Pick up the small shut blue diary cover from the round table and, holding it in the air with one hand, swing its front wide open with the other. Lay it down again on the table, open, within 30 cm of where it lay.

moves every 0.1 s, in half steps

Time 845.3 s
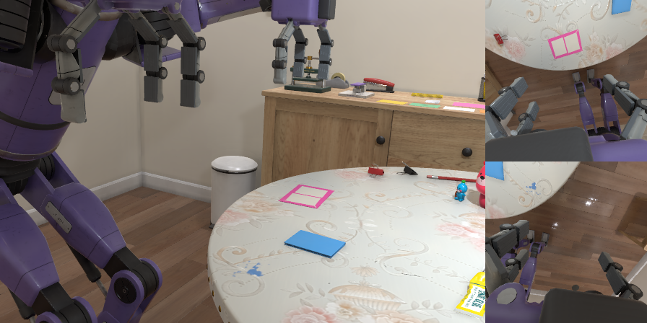C515 R469517373500600500449500414128e387469362 L524518477500600500449500414128e529470560

R500500500500500500460 L500500500500500500468
R503500500503500500460 L500504494500504500500
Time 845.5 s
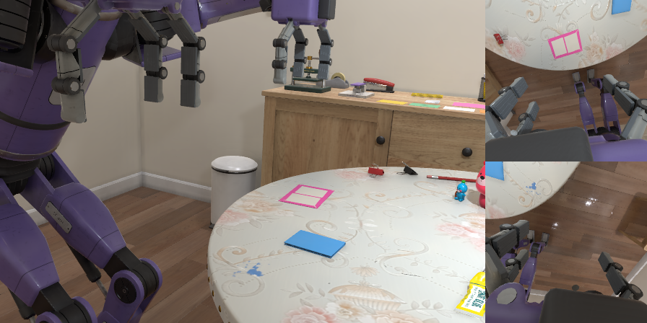C515 R469517373500600500449500414128e387469362 L524518477500600500449500414128e529470560

R506498500504500499460 L501510486500510500500
R510498499509502498500 L501516476500518500500
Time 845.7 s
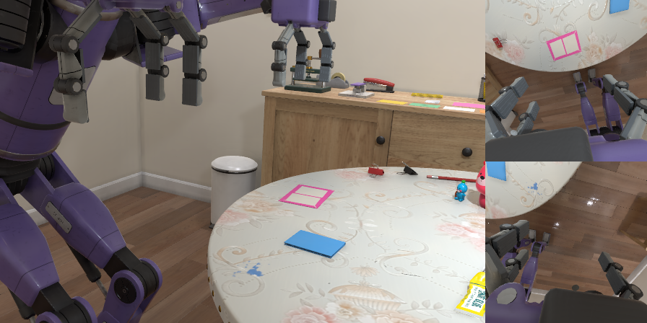C515 R470517373501600502449502414127e387470362 L524520475500600500445500417123e530471559

R514496498514502498500 L500522466500524500500
R518496500519502497460 L502528456500530500500
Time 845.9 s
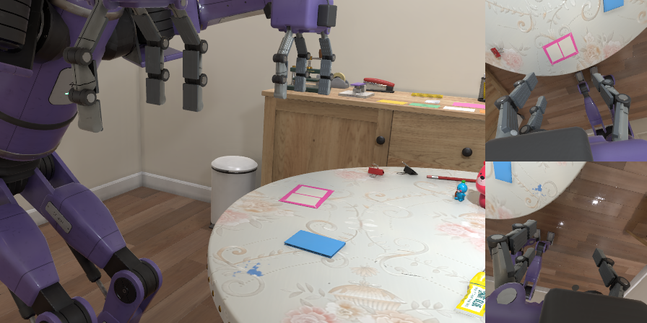C515 R472516373501600509449508415100e388470362 L524522471500600500437500423096e531472555

R521496500520504496460 L503532451500536500500
R520494499520504496460 L501534449500538500500
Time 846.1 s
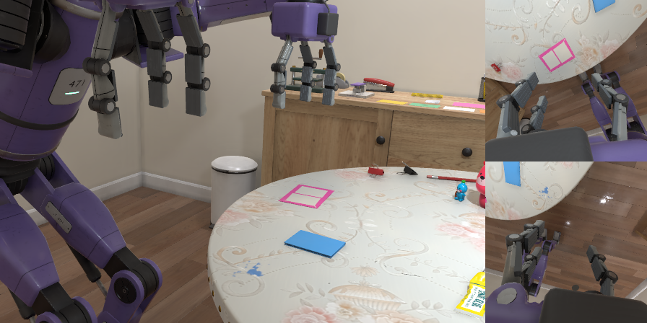C515 R474516373503599517447515416087e389470361 L525526465499600501426500432096e533474550

R520494499519504497460 L500534450499536498500
R521494500519504497460 L503534451499536498500
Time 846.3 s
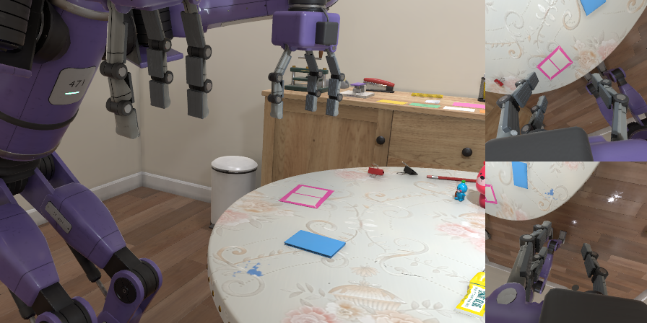C515 R476515373503598522447520418066e391471361 L525529461500600501420500440096e535477544

R521494500520504496460 L503534451500536500500
R523494499520504496472 L501534449500536500500e507518455
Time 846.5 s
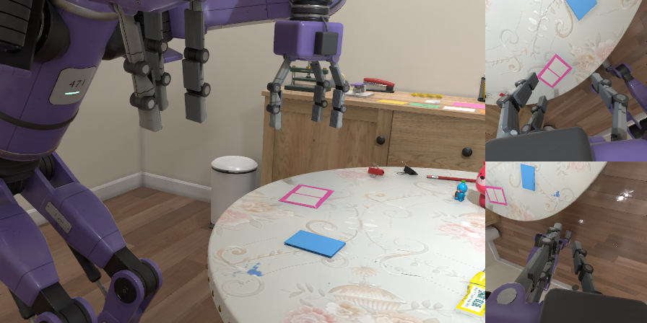C515 R479514373505595531445529421022e392472361 L525533454499600501411500455096e536479539

R523494499520504496500 L501534449497538500500e504516455
R521494500520502496500 L501532449497538500500e502516456
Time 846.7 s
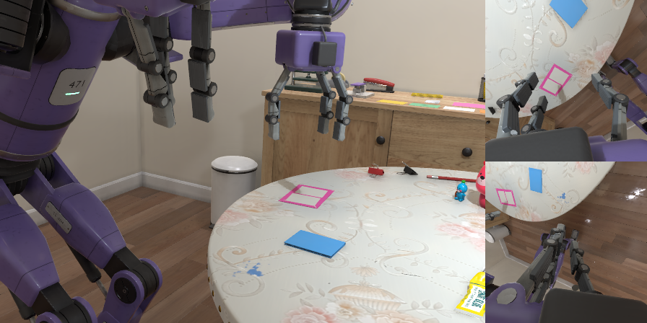C515 R481514373506593536445534424018e394473361 L525536450499600501406500466096e536481533

R521494500520502496500 L501534449499536498500
R521494500520504496500 L501534449499536498500
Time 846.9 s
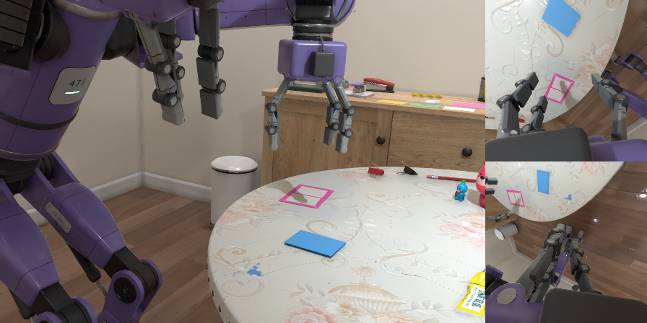C515 R484513373508589545445542428018e396473360 L526541443500600500402500483096e536483528

R520494499520504496500 L501534449499536498500
R520494499520504496500 L501534452500536500500
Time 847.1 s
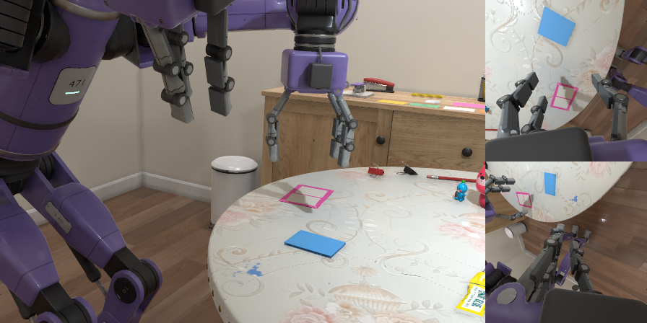C515 R486512373510585552444548432018e398474360 L526545438500600500400500496096e536486523

R521494500520504496500 L503534451500536500500
R523494499519504497500 L501534449499538498500
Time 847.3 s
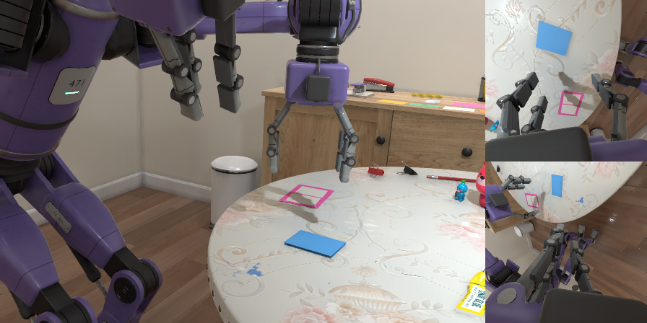C515 R488511373512581558444554437018e400476360 L526548432499600501401499511096e536488517

R523494499519504497500 L501532449499538498500
R521494500520502496500 L501532449497536500500
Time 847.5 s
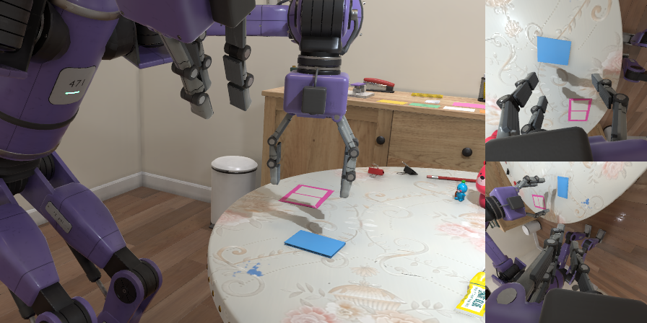C515 R491511373514576564444559442018e403477360 L526552427500600501403499525096e535491511

R520494499520502496500 L501534449497536500500
R518494500519504497500 L501532452499534498500e487512453
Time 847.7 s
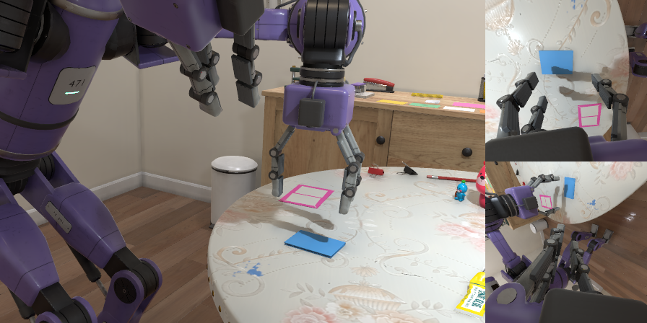C515 R493510373515571569444564447018e405478360 L527556421499600500408499538096e533493506

R518494500517504496500e516506500 L501528457499532498500
R516496500515502496500 L502522465499526498500
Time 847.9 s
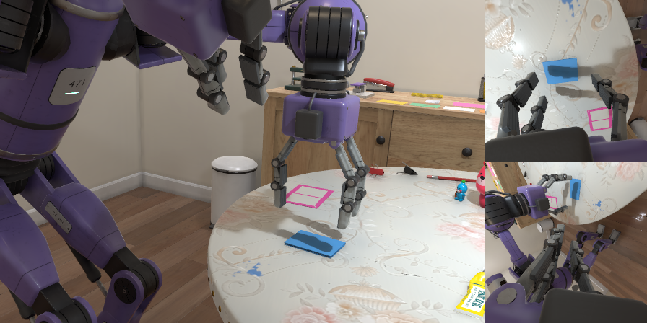C515 R494510373516567572444567451018e407479360 L527558418500600500411500546096e532494502

R511496501510502497500 L502518475499518498500
R506498500506502500500 L500512484499510498500
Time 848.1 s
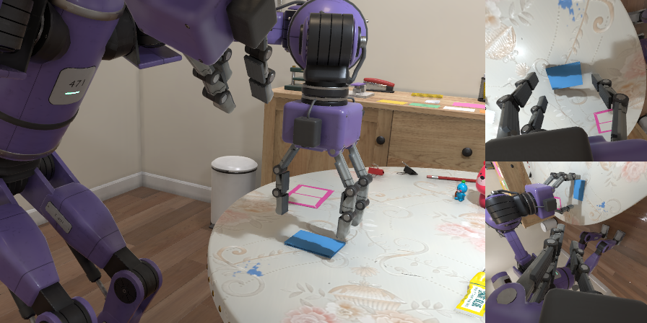C515 R496509373517564575445569454018e408480360 L527560415500600500415500553096e531495499

R503498500 L500504494500504500500
L500500500
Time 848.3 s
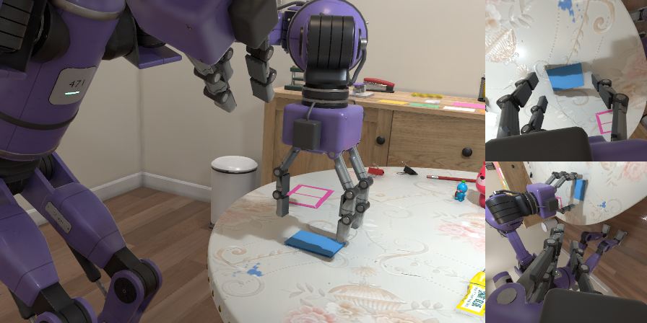C515 R496509373517563576444570455018e408480360 L527561414500600501416500555096e530495498

hold
hold
L500508500
